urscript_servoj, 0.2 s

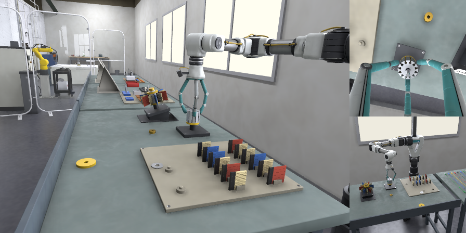R joints 93 73 -90 112 90 -90 138, 517 -417 937, 0 0 -100, -15 -99 1, 60, tips 0 -35 199, 32 19 199, -32 19 199. Torso joints 342. Base. Camera 809 557 1179, -20 -95 -25, -98 20 4
servoj([1.6156, 1.2698, -1.5721, 1.9607, 1.5631, -1.5774, 2.4145])
rq_move(167)
set_thumb([0.000, -0.035, 0.199])
set_index([0.032, 0.019, 0.199])
set_middle([-0.032, 0.019, 0.199])
set_torso([0.342])
set_base([0.000, 0.000, 0.0000])

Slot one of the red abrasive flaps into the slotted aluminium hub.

servoj([1.6792, 1.2677, -1.5437, 1.9566, 1.6138, -1.6518, 2.4142])
rq_move(156)
set_thumb([0.000, -0.039, 0.199])
set_index([0.035, 0.021, 0.199])
set_middle([-0.035, 0.021, 0.199])
set_base([0.000, 0.000, -0.0007])
